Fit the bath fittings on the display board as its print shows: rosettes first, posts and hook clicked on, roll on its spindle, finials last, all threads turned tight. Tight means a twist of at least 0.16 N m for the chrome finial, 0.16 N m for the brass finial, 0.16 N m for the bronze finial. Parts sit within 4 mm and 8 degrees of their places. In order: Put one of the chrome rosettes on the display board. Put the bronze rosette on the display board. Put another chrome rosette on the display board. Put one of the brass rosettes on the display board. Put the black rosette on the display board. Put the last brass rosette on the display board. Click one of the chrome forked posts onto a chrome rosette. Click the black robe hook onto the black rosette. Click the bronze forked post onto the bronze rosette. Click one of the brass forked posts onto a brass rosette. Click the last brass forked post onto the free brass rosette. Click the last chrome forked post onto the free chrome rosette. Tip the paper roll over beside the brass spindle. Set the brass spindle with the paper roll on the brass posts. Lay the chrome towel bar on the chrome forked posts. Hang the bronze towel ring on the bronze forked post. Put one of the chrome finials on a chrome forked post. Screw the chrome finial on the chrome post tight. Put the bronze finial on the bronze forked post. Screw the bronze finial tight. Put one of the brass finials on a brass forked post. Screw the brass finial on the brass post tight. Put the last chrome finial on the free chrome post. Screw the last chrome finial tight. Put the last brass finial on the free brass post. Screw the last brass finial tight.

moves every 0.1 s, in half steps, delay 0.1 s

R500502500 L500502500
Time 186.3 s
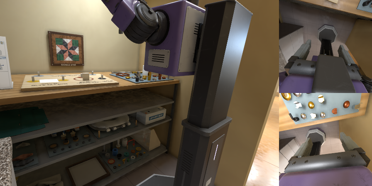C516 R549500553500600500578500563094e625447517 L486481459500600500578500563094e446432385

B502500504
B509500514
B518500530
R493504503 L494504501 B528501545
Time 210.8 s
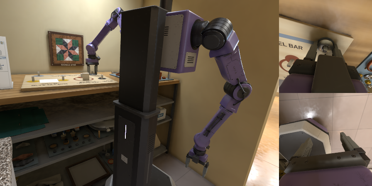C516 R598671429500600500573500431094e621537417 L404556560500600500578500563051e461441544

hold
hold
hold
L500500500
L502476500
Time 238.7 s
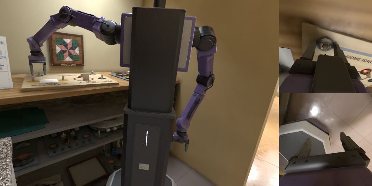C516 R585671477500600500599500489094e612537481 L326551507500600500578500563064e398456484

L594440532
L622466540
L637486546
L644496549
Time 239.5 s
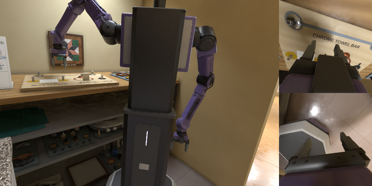C516 R585671477500600500599500489094e612537481 L363541520499600500578501563064e422430492

L648502550
L648502550
L648500550
L648500550
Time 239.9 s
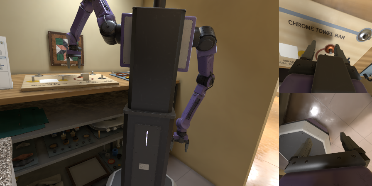C516 R585671477500600500599500489094e612537481 L386541528499600500578501563064e436424496

L648500550
L646500550
L646500552
L646500552
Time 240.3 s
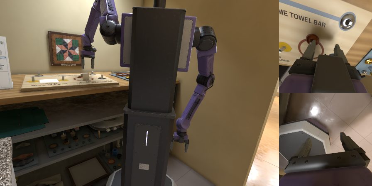C516 R585671477500600500599500489094e612537481 L409540536499600500578501563064e450421498

L646500552
L646502550e592502505
L646500550
L648500550
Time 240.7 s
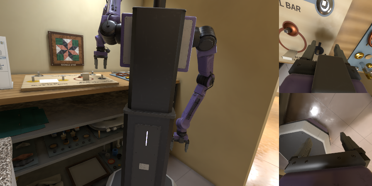C516 R585671477500600500599500489094e612537481 L429540543499600500578501563064e461421499

L648500552
L648500552
L648500552e561514501
L646502552e538512504
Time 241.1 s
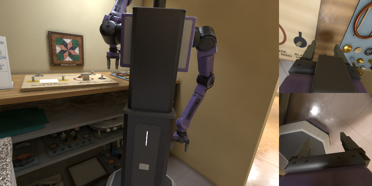C516 R585671477500600500599500489094e612537481 L452539551499600500578501563064e475423499

L638506548e517512511
L623512544e508516517
L590520533e501518522
L556526520e497516522
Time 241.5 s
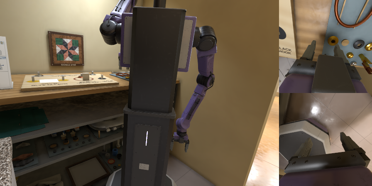C516 R585671477500600500599500489094e612537481 L476540559499600499578501563064e481426501

L525524510e493512517
L510518503e494508511
L502512502
hold
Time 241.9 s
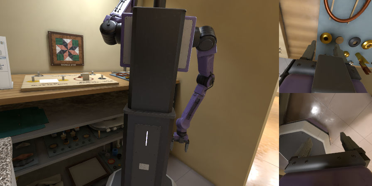C516 R585671477500600500599500489094e612537481 L481544561500600500578500563064e480428504

hold
L500502500
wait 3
L498518502
L498536502
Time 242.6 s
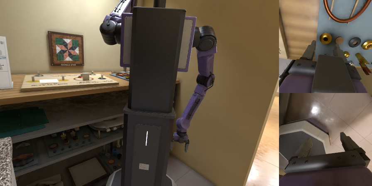C516 R585671477500600500599500489094e612537481 L481544561500600500578500563064e480428504

L498556502
L498564502
L500562502
L500554502
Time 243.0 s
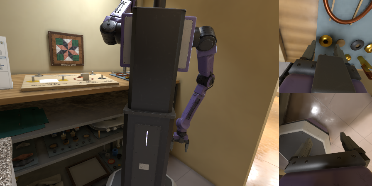C516 R585671477500600500599500489094e612537481 L481552561500600499578500563064e480433509

L500536500
hold
hold
L500504498500500500460
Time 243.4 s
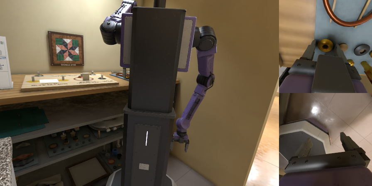C516 R585671477500600500599500489094e612537481 L481557561500600500578500563064e480435511

L500502500500500500460
L500502500500500500460
L500502500500500500490
L500498500500500500490
L500478500500500500490
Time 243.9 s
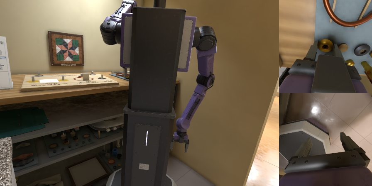C516 R585671477500600500599500489094e612537481 L481557561500600500578500563051e480435511

L500456500
L500440500
L500438498
L500454500
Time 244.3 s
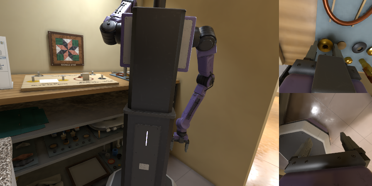C516 R585671477500600500599500489094e612537481 L481552561500600500578500563051e480432509

L500476500
hold
hold
hold
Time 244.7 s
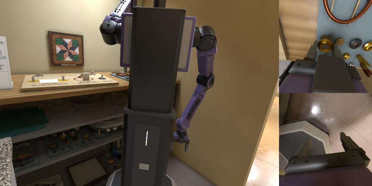C516 R585671477500600500599500489094e612537481 L481546561500600500578500563051e480429505

L471500490
L438500479
L402498465
L379498458
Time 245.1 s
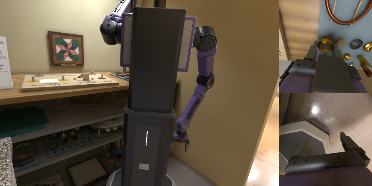C516 R585671477500600500599500489094e612537481 L478546560500600500578500563051e478428505

L367498452
L364498448
L362498446
L363498444
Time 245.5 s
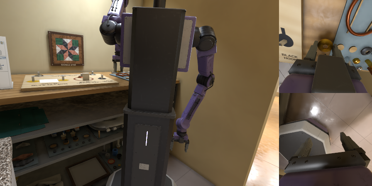C516 R585671477500600500599500489094e612537481 L455545552501600500578500563051e463423502

L363498440
L366498438
L368498432
L369498430
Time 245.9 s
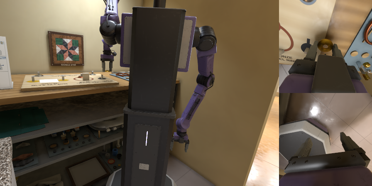C516 R585671477500600500599500489094e612537481 L436545544501600500578499563051e453421499

L371496427
L372496425
L374498421
L377498417
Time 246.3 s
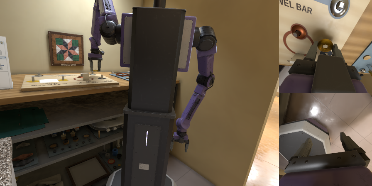C516 R585671477500600500599500489094e612537481 L416544533501600500578499563051e440420493

L379498412e448502456
L382496408e461502466
L387496403e473504480
L389496401e477506489
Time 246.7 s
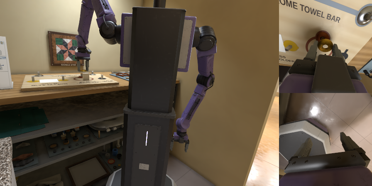C516 R585671477500600500599500489094e612537481 L396544520501600500578499563051e431421485

L394496396e479510495
L397496392e478512497
L401496389e476516500
L403496387e471520504
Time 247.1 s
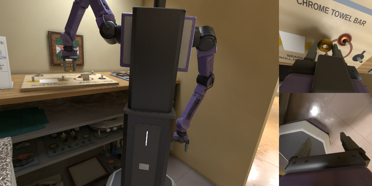C516 R585671477500600500599500489094e612537481 L377543501501600500578499563051e425423483

L404496385e467526507
L406496385e460534510
L406498385e454542511
L408502385e448550513
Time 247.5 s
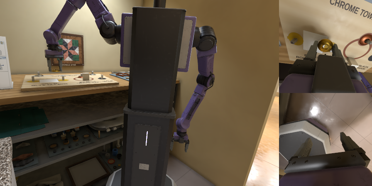C516 R585671477500600500599500489094e612537481 L362542483501600500578500563051e419428484

L414506395e446554510
L425512406e446556508
L445518433e457546502
L466522459e468534497
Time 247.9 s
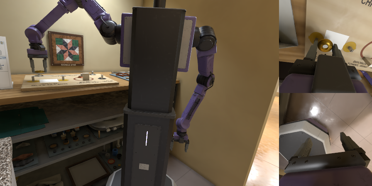C516 R585671477500600500599500489094e611537481 L349543467501600500578500563051e410436485

L485520480
L495516491
L498510498
hold
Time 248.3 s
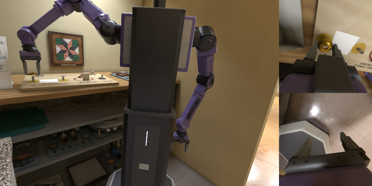C516 R585671477500600500599500489094e611537481 L346546463500600500578500563051e408439485

hold
hold
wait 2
L502506498
L500510498
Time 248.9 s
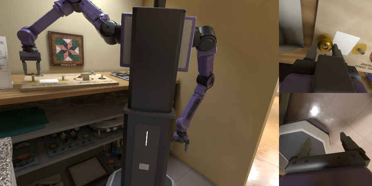C516 R585671477500600500599500489094e611537481 L346546463500600500578500563051e408439485

L500516498
L500516500
L500518500
L500516500
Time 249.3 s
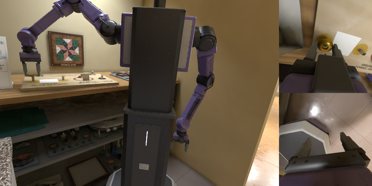C516 R585671477500600500599500489094e611537481 L346548463500600500578500563051e407440484

L500516498
L500516498
L500518500
L500518500
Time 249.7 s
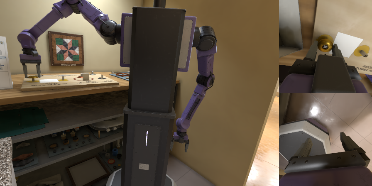C516 R585671477500600500599500489094e611537481 L346550463500600500578500563051e406441484

L500518500
L500516500
L502516500
L502518500
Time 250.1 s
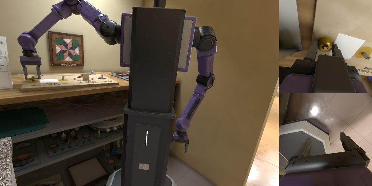C516 R585671477500600500599500489094e611537481 L346553463500600500578500563051e405443484

L500518500
L500518500
L500514500
L500510500
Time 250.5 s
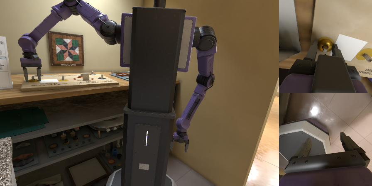C516 R585671477500600500599500489094e611537481 L346556463500600500578500563051e404444483

hold
L500502500
hold
hold
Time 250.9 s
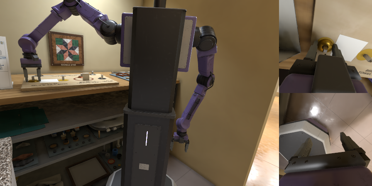C516 R585671477500600500599500489094e611537481 L346556463500600500578500563051e403444483

hold
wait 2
L500502500500500500513
hold
hold
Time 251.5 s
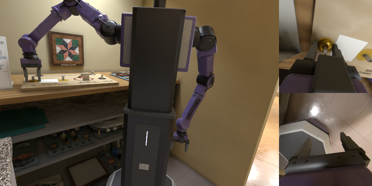C516 R585671477500600500599500489094e611537481 L346556463500600500578500563056e404444483

hold
hold
L502480500
L502450500
L516424514
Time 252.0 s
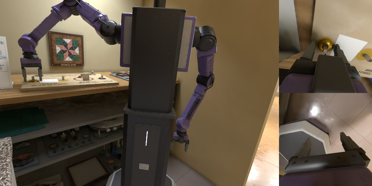C516 R585671477500600500599500489094e611537481 L346554463500600500578500563064e404444483

L538414532
L567430556
L590456576
L606480588
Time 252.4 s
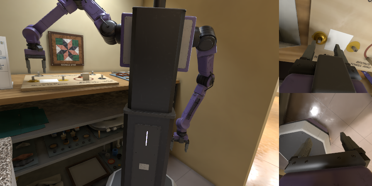C516 R585671477500600500599500489094e611537481 L354541470499600500578501563064e416432488

L613494595e594460550
L617498598e596466548
L617500598e599472545
L617500598e602476537
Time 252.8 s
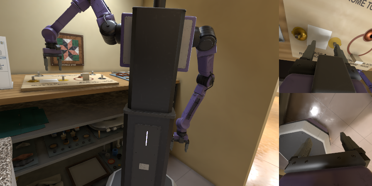C516 R585671477500600500599500489094e611537481 L371540485499600500578501563064e431426496

L617500596e603480531
L606500588e593484526
L590500574e580488518
L563502552
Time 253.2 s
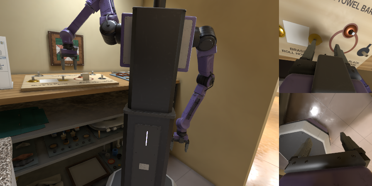C516 R585671477500600500599500489094e612537481 L387539498499600499578501563064e443424500

hold
L514504512
hold
hold
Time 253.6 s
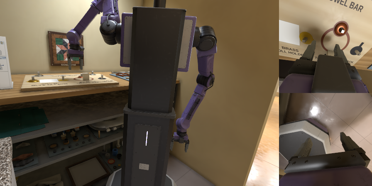C516 R585671477500600500599500489094e611537481 L393539503500600500578500563064e450423501

hold
B500500497
B500500486
B500500468
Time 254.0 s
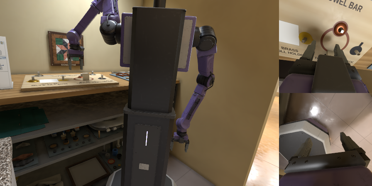C516 R586671477500600500599500488094e612537480 L394540504500600500579500562064e451423502

L502502502 B500500451
L504500503500502500500 B500500445
L504500503 B500500451
B500500468
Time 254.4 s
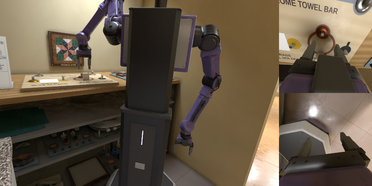C516 R591671467500600500597500474094e618537467 L405539522500600500587500550064e461423511

hold
L496504497
L496504497
L498502498500498500500
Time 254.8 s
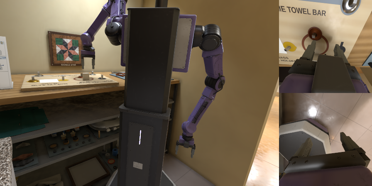C516 R592671465500600500596500472094e618537464 L407540524500600500588500547064e462423512

hold
hold
hold
L512502526500504500500
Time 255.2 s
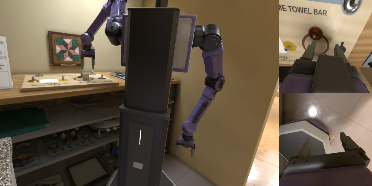C516 R592671465500600500596500472094e618537465 L407539524500600500588500548064e462423512

L526502554500510500500
L550502584500518500500
L570502599500522500500
L588500602500524500500e567512510
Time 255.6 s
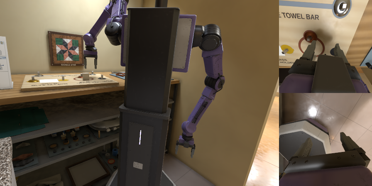C516 R592671465500600500596500472094e618537465 L411539532500600500590500543064e465424513

L601500598500524500500e572512506
L610500589500524500500e575512501
L617500582502526498500e572510494
L620502576502526498500
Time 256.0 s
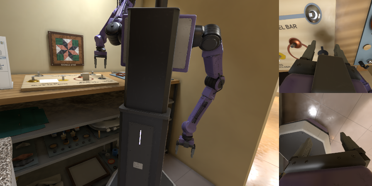C516 R592671465500600500596500472094e618537465 L427539548499600499595501531064e476426515

L623502571502526498500
L626502565500524498500
L629500561500524500500e543502482
L631500558500524500500e525496481
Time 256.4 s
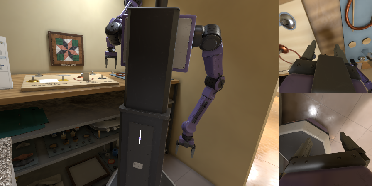C516 R592671465500600500596500472094e618537465 L446539559500600500598500517064e487428513

L633500556500524500500e512492484
L632500554500524498500e501494490
L632500554500524498500e502500498
L632500554502524498500e501504504
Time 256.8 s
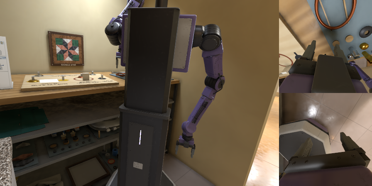C516 R592671465500600500596500472094e618537465 L470539569499600499600501503064e491428511

L634502554502524498500e511514510
L634504552502524498500e512520518
L632508552500524498500e511526524
L620510548500522498500e508530527
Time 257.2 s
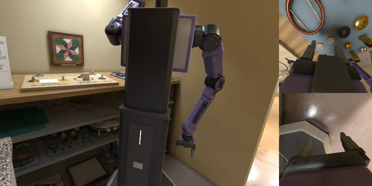C516 R592671465500600500596500472094e618537465 L488539576499600500600501491064e492429512

L603516541500518498500e512534528
L571520528500512500500e513530522
L542524516
L519522507
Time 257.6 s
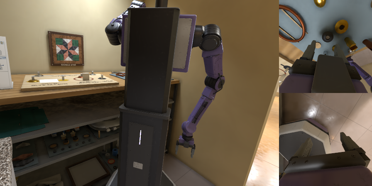C516 R592671465500600500596500472094e618537465 L505542583499600500598500481064e495436517

hold
L502510500
hold
hold
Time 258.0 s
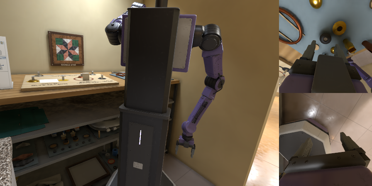C516 R592671465500600500596500472094e618537465 L506544583500600500598500481064e495437518

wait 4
L498502500
hold
hold
L498518500
L498536502502500498500
L498556502
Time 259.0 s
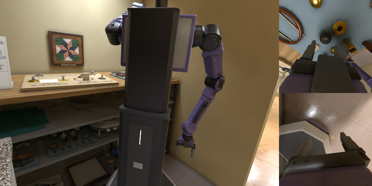C516 R592671465500600500596500472094e618537465 L505544583500600500598500481064e495437518

L500564502
L500562500
L500554500
L500536500
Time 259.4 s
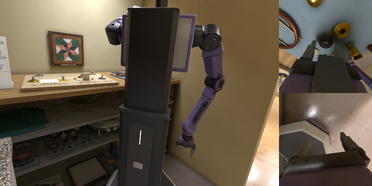C516 R592671465500600500596500472094e618537465 L505553583500600501598500481064e496441522

L500522500
hold
L500504500500500500460
L500502500500500500460
